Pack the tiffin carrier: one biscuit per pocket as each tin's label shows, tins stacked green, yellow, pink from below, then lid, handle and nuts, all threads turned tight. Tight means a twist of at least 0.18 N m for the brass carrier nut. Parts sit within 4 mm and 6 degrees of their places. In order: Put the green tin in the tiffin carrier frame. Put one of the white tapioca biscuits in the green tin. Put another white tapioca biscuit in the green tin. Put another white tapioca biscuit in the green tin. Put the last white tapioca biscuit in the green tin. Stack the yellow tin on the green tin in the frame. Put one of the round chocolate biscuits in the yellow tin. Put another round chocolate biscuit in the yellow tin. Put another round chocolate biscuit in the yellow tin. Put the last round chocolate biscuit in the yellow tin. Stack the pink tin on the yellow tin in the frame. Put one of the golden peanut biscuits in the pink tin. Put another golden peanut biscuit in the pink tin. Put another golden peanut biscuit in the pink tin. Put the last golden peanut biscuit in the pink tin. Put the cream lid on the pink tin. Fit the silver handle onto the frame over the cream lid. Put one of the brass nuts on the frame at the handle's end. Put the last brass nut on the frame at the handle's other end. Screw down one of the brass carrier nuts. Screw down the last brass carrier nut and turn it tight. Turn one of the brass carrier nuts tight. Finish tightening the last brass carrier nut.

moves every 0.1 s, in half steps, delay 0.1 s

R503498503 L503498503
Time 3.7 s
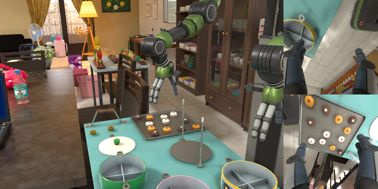C519 R524588504500600500426500433126t500425646i512574647m488574647e571501546 L597588421500600500574500567126t500575645i512426647m488426647e645502464

R498502510495502505500 L503500503500506502500
R491510521489504514500 L506504501501516506500
R486510536480508524500 L508508500499530512500
R484500552474510535500 L512510501500542516500
R486482562468512542500 L512510501499552520500
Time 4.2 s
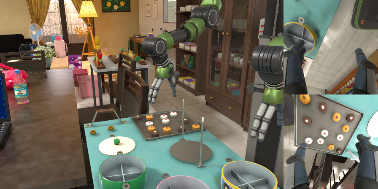C519 R521589507490599492424488436126t500425646i512574647m488574647e578510555 L598589421495600500582504557126t500575645i512426647m488426647e647504466

R495452575465514547500 L513504499499560522500
R506424581464514549500 L513498497497568522500
R518400582466514550500 L515488495496576519500
R527384580469512546500 L520480494494580517500
R534376575472510543500 L524468493493584515500
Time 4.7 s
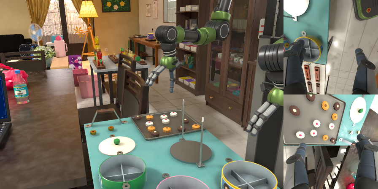C519 R521576521460588473428452450126t500425646i512574647m488574647e601526577 L600589420482598504597517517126t500575645i512426647m488426647e655512472

R537372572473510539500 L530460493490586510500
R542370569475510537500 L539448492488586506500
R545372566477510536500 L548440495486586499500
R545376562480508532500 L559432493483586492500
R543384555483506529500 L571424494482584488500
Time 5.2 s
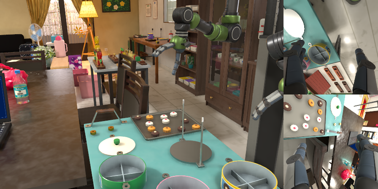C519 R528552534439570463440428464126t500425646i512574647m488574647e621529591 L607579419482598507590519461126t500575645i512426647m488426647e664519481

R537404545486506524500 L579420494482580481500
R529426533490504518500 L583422494483572478500
R518454520 L575434497485556478500
R509476512 L560448497488540481500
L539466499493524486500
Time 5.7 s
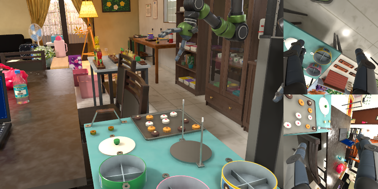C519 R533538540430560460448420470126t500425646i512574647m488574647e630528596 L621566418497600502565504424126t500575645i512426647m488426647e673524489

hold
hold
L504498501498502500500
L503498503
hold
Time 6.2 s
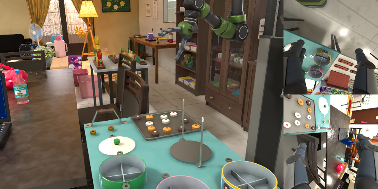C519 R533538540430560460448420470126t500425646i512574647m488574647e630528596 L624564417500600500561500420126t500575645i512426647m488426647e675525490

L502498502500500500500
R502498500
hold
R502498500
hold
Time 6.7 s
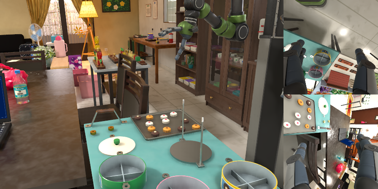C519 R533538540430560460448420470126t500425646i512574647m488574647e630528596 L623564417500600500561500420126t500575645i512426647m488426647e674525490

hold
B501501498
B506502490
R502498500 B514505478
B522508465
R497500495500500500500 B529511453
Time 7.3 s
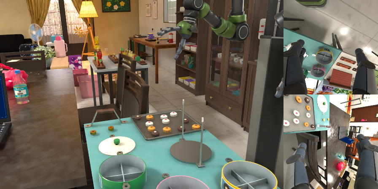C519 R530537544428559464447419474126t500425646i512574647m488574647e629528594 L614563417500600500556500417126t500575645i512426647m488426647e668525485

B535513443
B540514435
R500500500 B544515428
B548516423
B549517420
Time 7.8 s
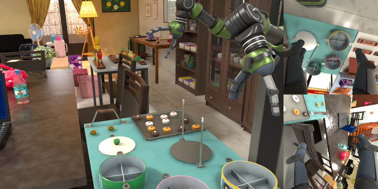C519 R518537557422559480443420485126t500425646i512574647m488574647e627528586 L573564414500600500537500407126t500575645i512426647m488426647e645525472

B550516420
B548516421
L503498503 B546515425
B542515431
B538513439
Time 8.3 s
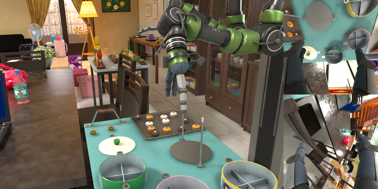C519 R508537578420559503441420502126t500425646i512574647m488574647e621528576 L521564426500600500510500400126t500575645i512426647m488426647e606525461

B532512448
B525509458
B517507470
B510504483
hold
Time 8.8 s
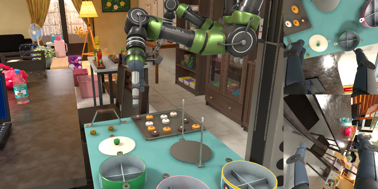C519 R505538591421560515442420511126t500425646i512574647m488574647e616528570 L493564439500600500494500400126t500575645i512426647m488426647e580525461

hold
hold
hold
hold
hold
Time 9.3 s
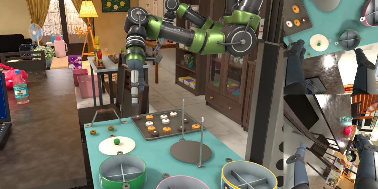C519 R506537591421559515442419511126t500425646i512574647m488574647e615528570 L494563439500600500494500400126t500575645i512426647m488426647e580525461

R500500500
hold
hold
L499512485500504500500t500497500i500504500m500504500
L491528469500508500500t500488500i500512500m500512500
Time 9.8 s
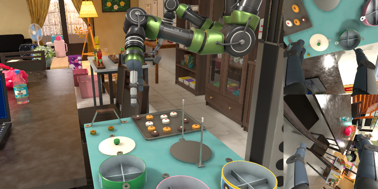C519 R505537591421559515442420511126t500425646i512574647m488574647e615528570 L494564439500600500494500400126t500574646i512427647m488427647e580525460

L480554444500514500500t500488500i500512500m500512500
L474576426500522500500t500489500i500511500m500511500
L471592411500528500500t500489500i500511500m500511500
L470602405500532502500t500489500i500511500m500511500
L470606405500534502500t500496500i500503500m500503500
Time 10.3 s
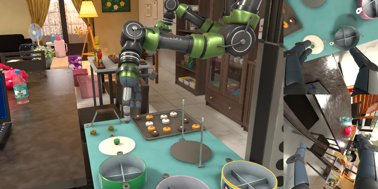C519 R505537591421559515442420511126t500425646i512574647m488574647e615528570 L489578425501600500480500402092t500555646i512446647m488446647e577524457

L471612409500534502500t500484500i500512500m500512500
L474616418500532502500t500498500i500501500m500501500
L477614429499530504500t500486499i500511500m500511500
L483600449499524504500t500505499i500497499m500497499
L491580467500518502500
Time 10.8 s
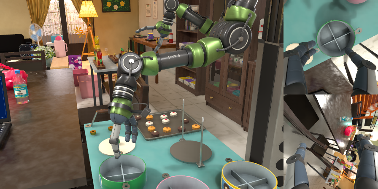C519 R505537591421559515442420511126t500425646i512574647m488574647e615528570 L484599410501600500460501408071t500544646i512455647m488455647e570521451

L495550485i500495500m500495500
L501526494500506502500t500503500
hold
hold
hold
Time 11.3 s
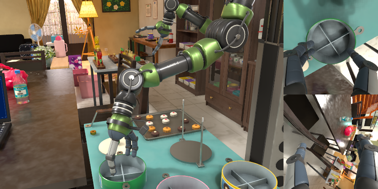C519 R505537591421559515442420511126t500425646i512574647m488574647e616528570 L483606408500600500456500410084t500551645i512450647m488450647e568519449

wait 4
L502496500
hold
hold
hold
L502518500
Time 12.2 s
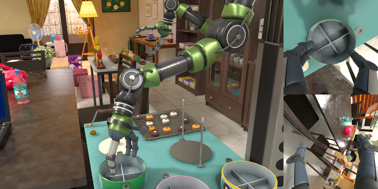C519 R505537591421559515442420511126t500425646i512574647m488574647e615528570 L483606408500600500456500410084t500551645i512450647m488450647e568519449

L502536502
L502550502
L502550500
L502536500
hold
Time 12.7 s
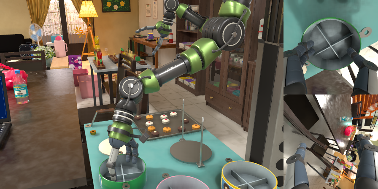C519 R505537591421559515442420511126t500425646i512574647m488574647e615528570 L483613408500600500456500410084t500551645i512450647m488450647e565518448

hold
hold
hold
hold
L500500498t500504500i500495500m500496500
L498500498t500508500i500492500m500492500
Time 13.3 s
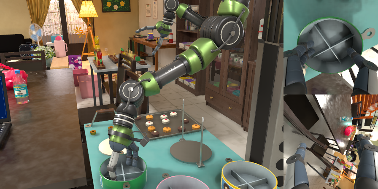C519 R505537591421559515442420511126t500425646i512574647m488574647e616528570 L483615408500600500456500410084t500551645i512450647m488450647e563517447

hold
L500498498t500507499i500493499m500494499
Lt500508499i500493499m500494499
Lt500509499i500492499m500493499
Lt500510498i500491498m500492498
Lt500511498i500491498m500492498
Lt500512498i500490497m500491498
Lt500514498i500489497m500490498
L502496500t500515497i500488497m500489498
L503480503t500515497i500487497
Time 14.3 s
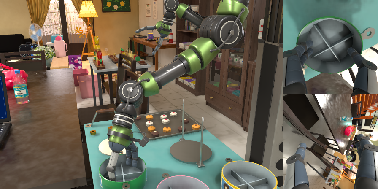C519 R505537591421559515442420511126t500425646i512574647m488574647e615528570 L483615407500600500456500410090t500554647i512447647m488446648e562516447

L506458508t500516496i500486497m500488497
L522434528t500517496i500485497m500487497
L542418551t500518495i500484496m500486496
L563416576t500519495i500484496
L575420593t500520495i500483496m500485496
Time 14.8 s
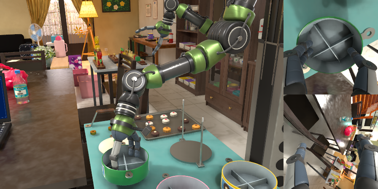C519 R505537591421559515442420511126t500425646i512574647m488574647e616528570 L487604413500600500456500410091t500554647i512446648m488446648e575523452

L586428602t500521494i500482495m500484496
L592432601t500522494
L599434595500498500500t500523493i500481494m500483495
L608436586t500524493i500480494m500482495
L616436574t500525492i500479494
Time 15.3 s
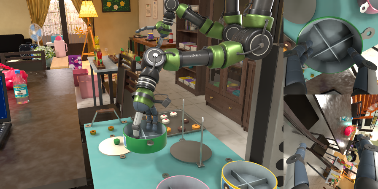C519 R505537591421559515442420511126t500425646i512574647m488574647e615528570 L504591432499600499456499410091t500554647i512446648m488446648e598528460

L623436563m500481495
L628436552t500526491i500478493m500480494
L632440542t500527491i500477493
L632450534t500528491i500476493m500479494
L627462529t500529490i500476492m500478493
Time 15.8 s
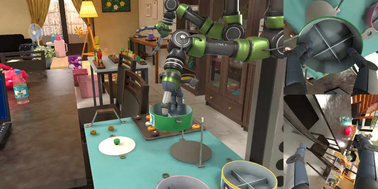C519 R505537591421559515442420511126t500425646i512574647m488574647e615528570 L528580442499600499457499410091t500554646i512446648m488446648e622527463

L602484521t500530490i500475492
L573504515t500531490i500474492m500477493
L541512509t500532489i500473491
L519510504t500533489m500476492
Li500472491m500475492
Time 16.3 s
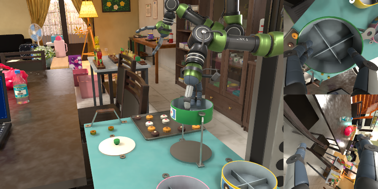C519 R505537591421559515442419511126t500425646i512574647m488574647e615528570 L542579445499600500457499410091t500554646i512446648m488446648e635524462

Lt500534488i500472490
Li500471490m500474491
Lt500535488i500470489m500473491
hold
L502502498t500536488i500469489m500472491
L500506498i500468488m500471490
L500514498t500536487i500467488
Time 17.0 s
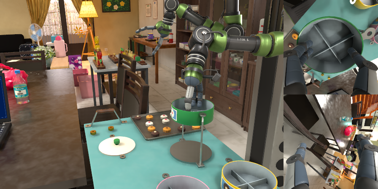C519 R505537591421559515442420511126t500425646i512574647m488574647e615528570 L542580445499600500457500410092t500555647i512446648m488445648e636524462

L500520498
L502530498498498502500i500466487m500470489
L502540498
L502562500i500465487m500469489
L502582500i500465486m500469488
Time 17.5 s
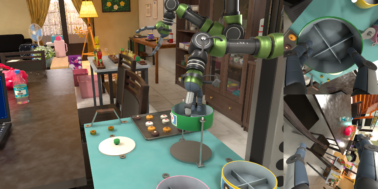C519 R505537591421559515442420511126t500425646i512574647m488574647e615528570 L542586445499600499458498409092t500555647i512446648m488445648e636524462

L500600500i500464486m500468488
L500606498
L502604498i500464486m500468488
L502594498i500464485m500468487
L502572500i500464485
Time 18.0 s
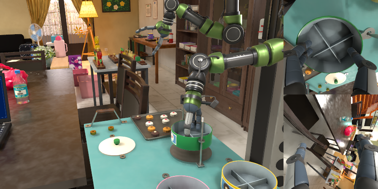C519 R505537591421559515442420511126t500425646i512574647m488574647e615528570 L542606445499600499458498409093t500554647i512444647m488444647e632525462

L502552500m500468487
Li500464485m500468487
L502514500m500467487
hold
hold
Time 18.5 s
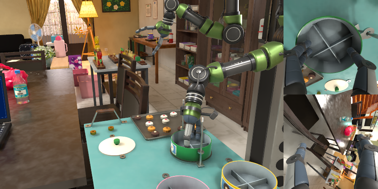C519 R505537591421559515442420511126t500425646i512574647m488574647e615528570 L542613445499600499458498409093t500553647i512443647m488443647e630526462

Li500465484
hold
Lt500513496i500491496m500494498
Lt500493497i500513499m500513499
Li500515499m500515499
Li500518499m500517499
Li500503500m500502500
Li500494501m500494501
